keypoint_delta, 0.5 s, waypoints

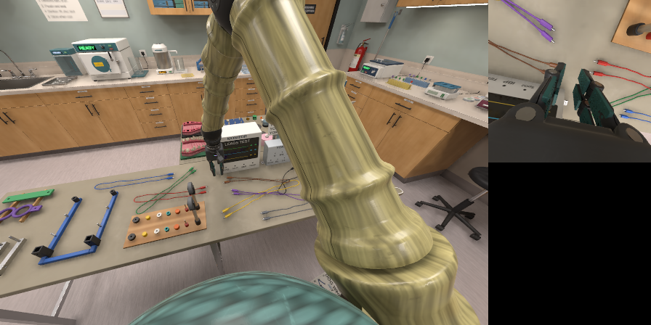R -136 584 593, 0 100 0, -98 0 -20, 26. Base. Head -16 42. Camera 1515, 0 67 74, 100 0 0

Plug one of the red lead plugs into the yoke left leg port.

R424509470528500468470499536 B500500500 E501500
